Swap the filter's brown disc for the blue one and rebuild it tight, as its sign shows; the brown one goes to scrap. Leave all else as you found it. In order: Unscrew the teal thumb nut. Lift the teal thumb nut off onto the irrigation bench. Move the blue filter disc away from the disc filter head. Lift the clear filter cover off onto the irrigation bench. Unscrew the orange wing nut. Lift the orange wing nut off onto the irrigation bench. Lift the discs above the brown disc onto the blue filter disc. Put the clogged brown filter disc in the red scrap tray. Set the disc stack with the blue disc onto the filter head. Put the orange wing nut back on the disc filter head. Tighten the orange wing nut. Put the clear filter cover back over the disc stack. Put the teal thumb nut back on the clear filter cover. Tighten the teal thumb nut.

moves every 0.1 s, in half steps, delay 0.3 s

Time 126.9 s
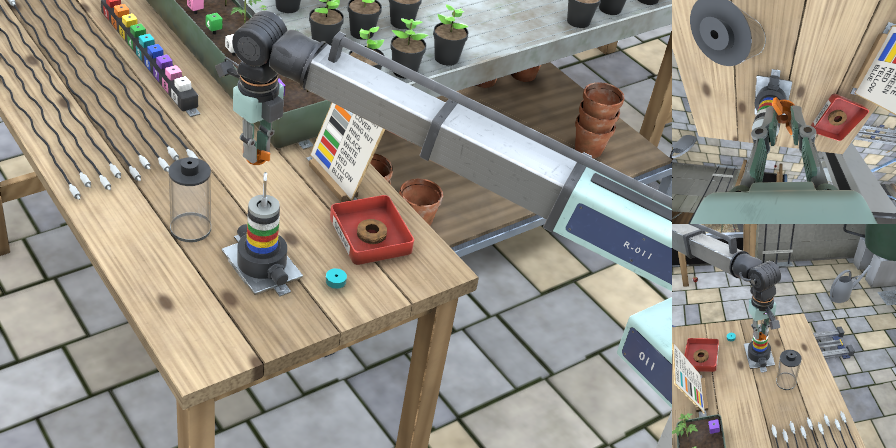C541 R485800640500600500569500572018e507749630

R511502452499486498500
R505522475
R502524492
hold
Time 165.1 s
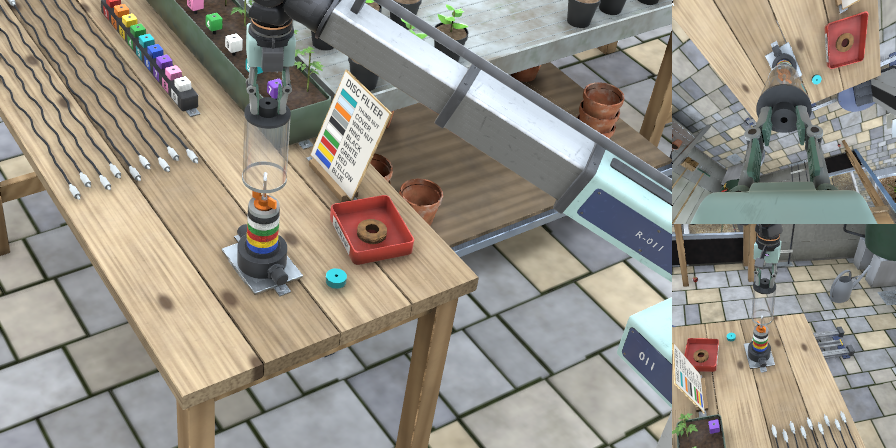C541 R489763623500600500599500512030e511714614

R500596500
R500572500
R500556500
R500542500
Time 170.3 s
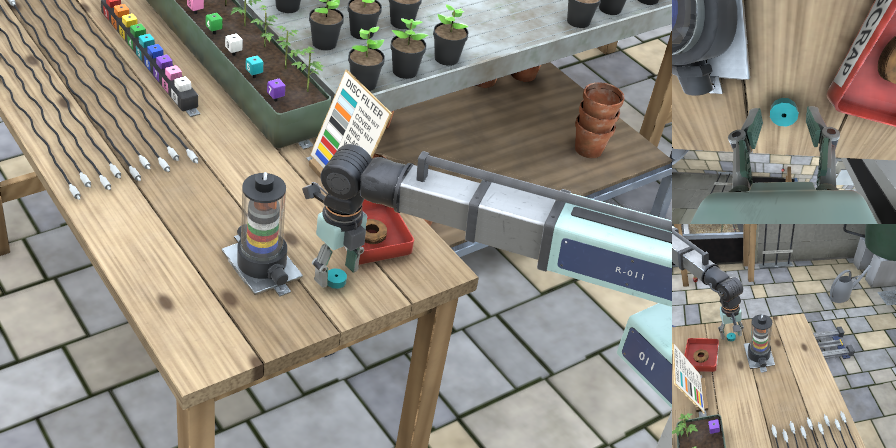C541 R523847613500600500579500561058e546788603

R500500500500500500460
R500500500500500500460
R500500500500500500462
hold
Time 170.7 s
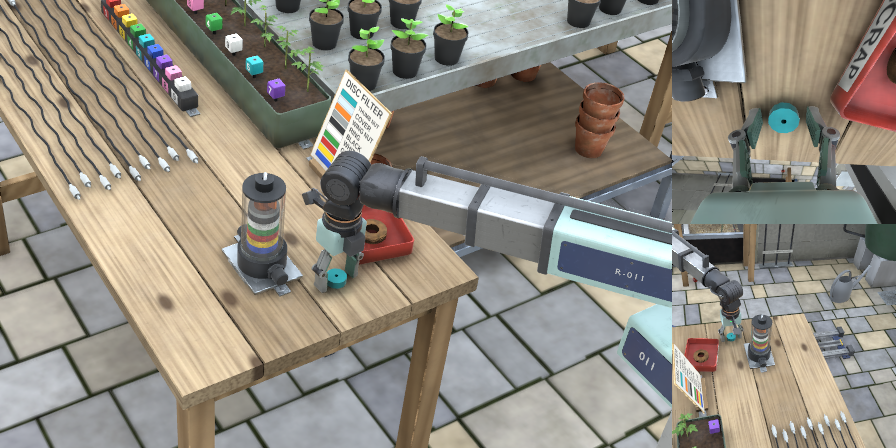C541 R523849613500600500579500561056e546790603

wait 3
R500476500500498500500
R498450501
R495410503500492500500
R491382504500488500500
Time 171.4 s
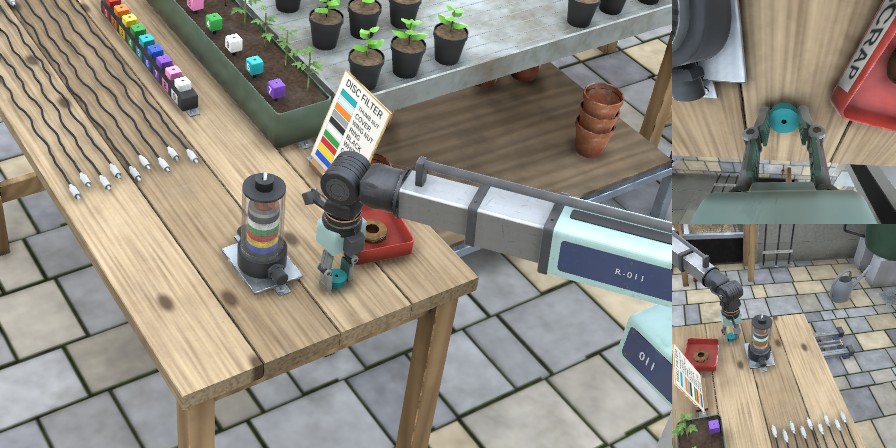C541 R523849613500600500579500561034e546790603

R479364509500482500500
R468358514500478500500
R453358519500476500500
R439362523500476500500
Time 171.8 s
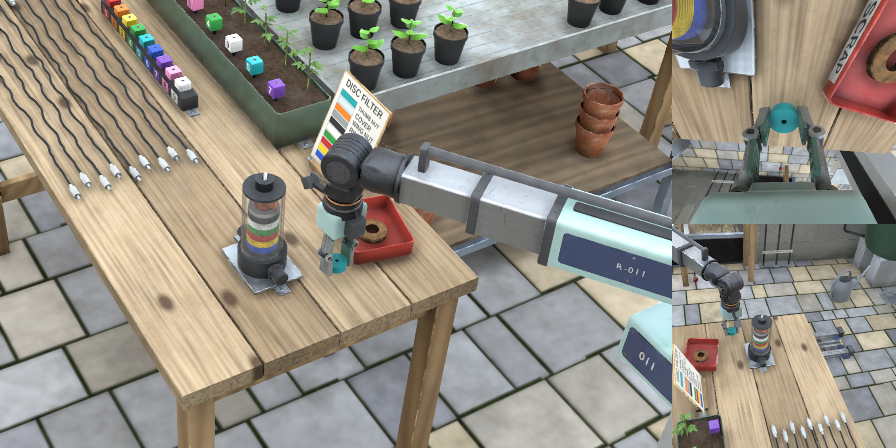C541 R522837614500600500577500564034e545780603

R424370526500476500500
R410380528500476500500
R399394528500476500500
R396410527500480500500
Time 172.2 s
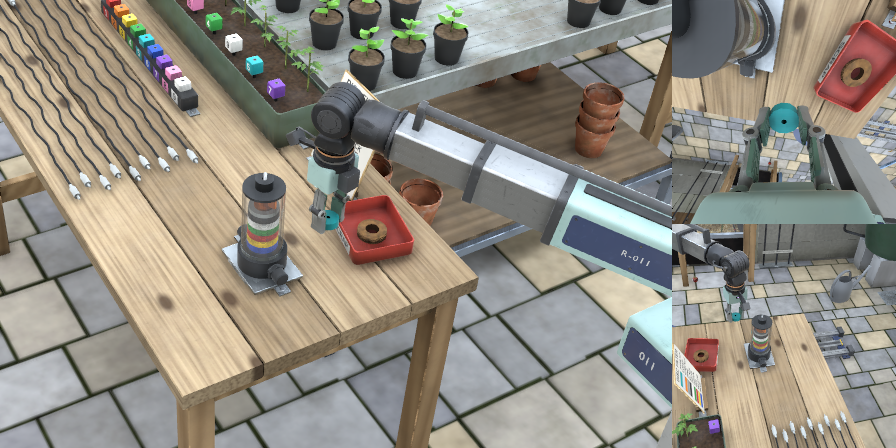C541 R516814616500600500568500573034e539760606

R404436522500484500500
R418462518500488500500
R447492511
R470514505
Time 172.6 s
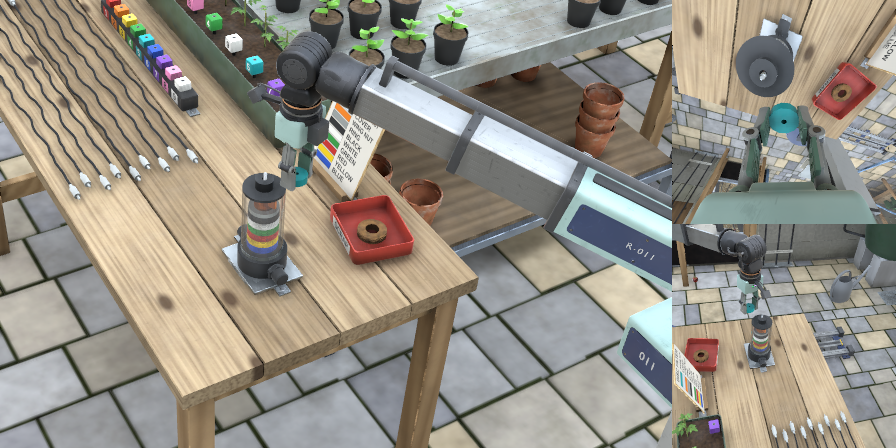C541 R500795621500600500558500582034e523743611

hold
R497512499
hold
hold
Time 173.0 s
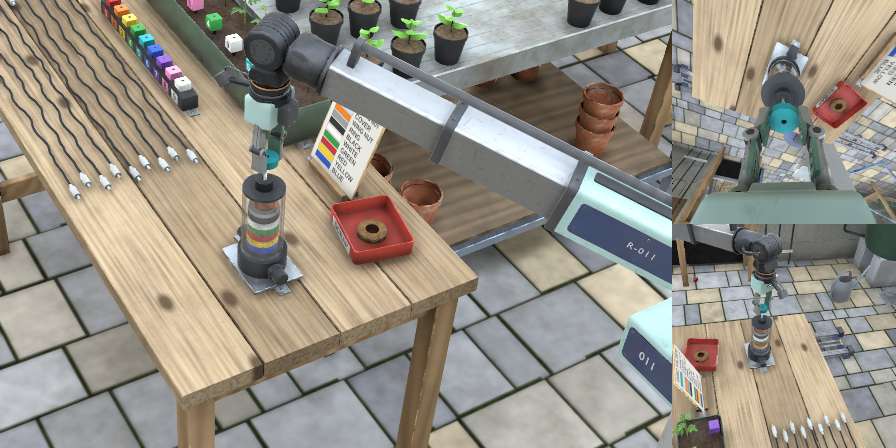C541 R490791623500600500553500585034e512740614

hold
R500508500
R500516500
R500524500
R500526500
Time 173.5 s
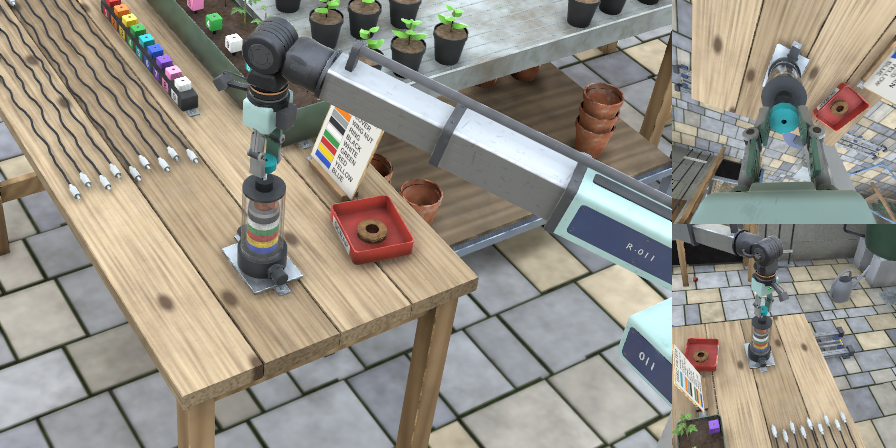C541 R489793623500600500553500585034e512741614

hold
R500510500
R500504500
hold
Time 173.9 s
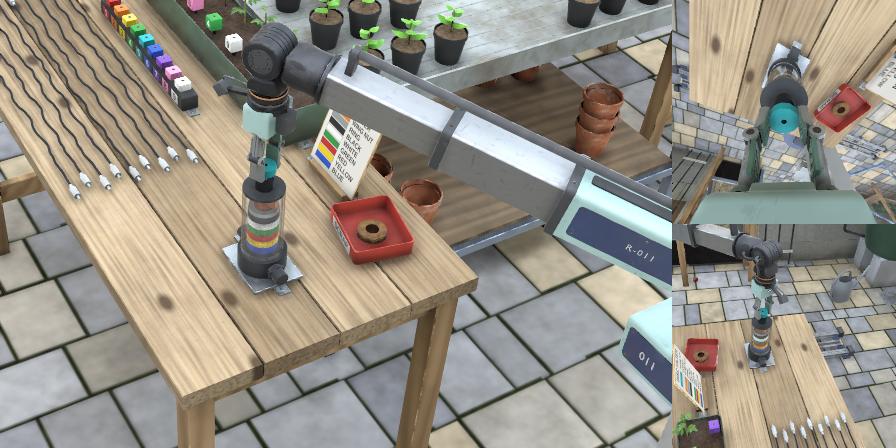C541 R489796623500600500553500585034e512744614

hold
R500504500502546499500
R500504500500594500500
R500504500500634500500
R500504500500646500500
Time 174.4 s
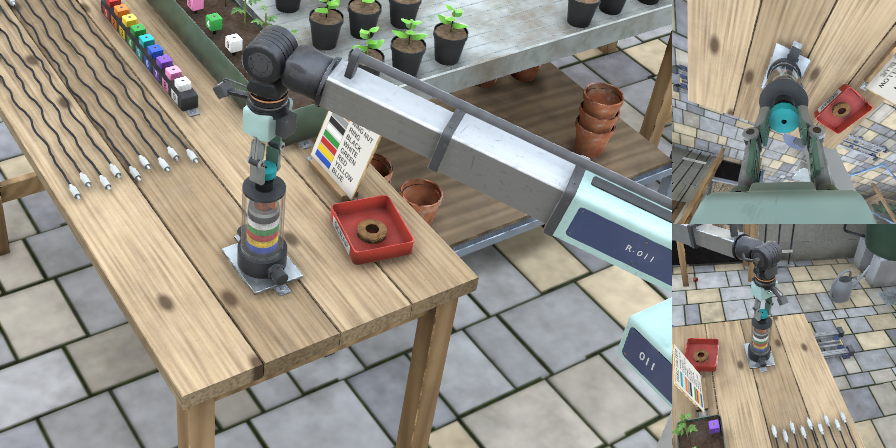C541 R489797623500600500554500584034e512745614

R500504500500650500500
R500504500500652500500
R500504500500652500500
R500504500500652500500
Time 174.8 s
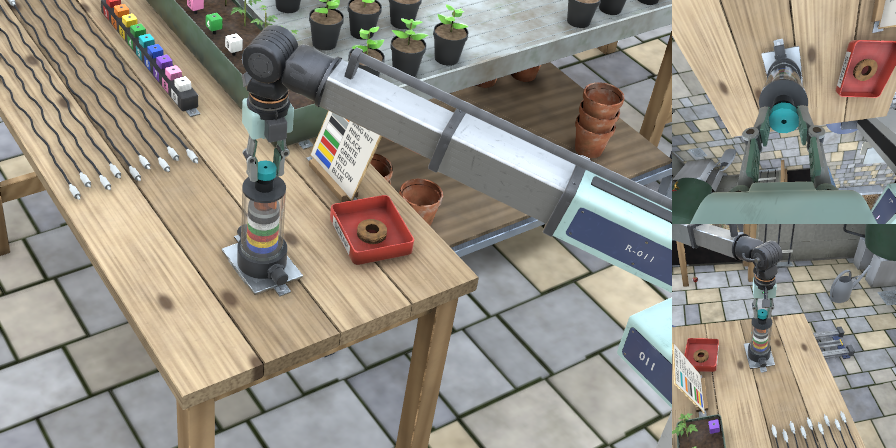C541 R489797623500600500592500540034e512745614

R500504500500650500500
R500504500500652500500
R500504500500652500500
R500504500500652500500
